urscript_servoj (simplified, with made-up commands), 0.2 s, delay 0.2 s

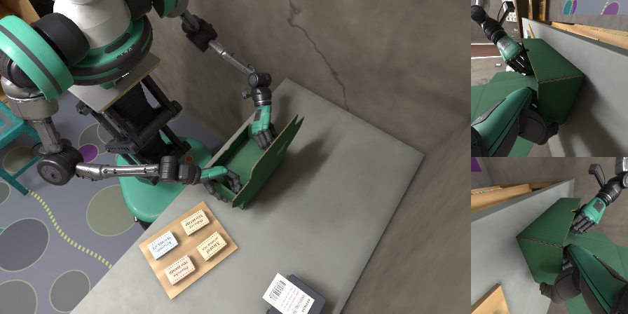R joints 15 25 -30 105 35 -46 -77, 528 -68 845, 77 -7 -64, 2 100 -9, 28, tips 15 26 124, 21 70 125, 4 68 126, -13 68 121, -27 69 109. L joints 8 26 -11 103 56 -51 -101, 537 174 848, 76 4 -65, -1 100 5, 21, tips 17 -31 124, 21 -67 125, 4 -67 124, -12 -66 121, -27 -67 109. Torso joints 297. Base. Camera 754 -345 1755, -28 38 -88, 80 61 1
right: servoj([0.2649, 0.4283, -0.5312, 1.8249, 0.6131, -0.7947, -1.3524])
right: rq_move(180)
right: set_thumb([0.015, 0.026, 0.124])
right: set_index([0.021, 0.070, 0.125])
right: set_middle([0.004, 0.068, 0.126])
right: set_ring([-0.013, 0.068, 0.121])
right: set_little([-0.027, 0.069, 0.109])
left: servoj([0.1404, 0.4530, -0.1880, 1.7953, 0.9831, -0.8907, -1.7629])
left: rq_move(199)
left: set_thumb([0.017, -0.031, 0.124])
left: set_index([0.021, -0.067, 0.125])
left: set_middle([0.004, -0.067, 0.124])
left: set_ring([-0.012, -0.066, 0.121])
left: set_little([-0.027, -0.067, 0.109])
set_torso([0.297])
set_base([0.000, 0.000, 0.0000])

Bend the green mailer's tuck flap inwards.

right: servoj([0.3044, 0.4309, -0.4923, 1.9392, 0.6059, -0.9426, -1.2967])
right: rq_move(137)
right: set_thumb([0.015, 0.017, 0.124])
right: set_index([0.021, 0.077, 0.125])
right: set_middle([0.004, 0.076, 0.125])
right: set_ring([-0.013, 0.076, 0.121])
right: set_little([-0.027, 0.079, 0.109])
left: servoj([0.1791, 0.4816, -0.1620, 1.9054, 0.9579, -0.9952, -1.6445])
left: rq_move(143)
left: set_thumb([0.015, -0.018, 0.125])
left: set_index([0.021, -0.077, 0.126])
left: set_middle([0.004, -0.077, 0.125])
left: set_ring([-0.012, -0.076, 0.121])
left: set_little([-0.027, -0.079, 0.109])
set_torso([0.298])
set_base([0.000, 0.000, -0.0001])
